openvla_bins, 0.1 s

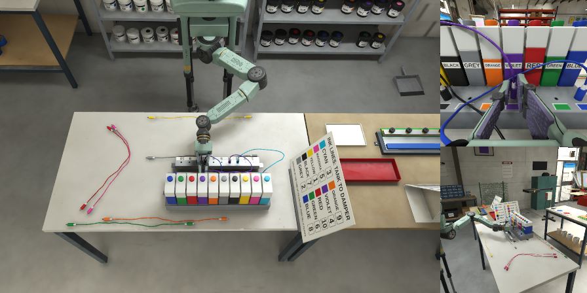R -80 118 1480, 1 94 -34, -100 0 -3, 13. Base. Camera 1434, 3 -51 -86

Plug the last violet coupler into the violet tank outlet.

127 132 132 130 128 127 0 128 128 128
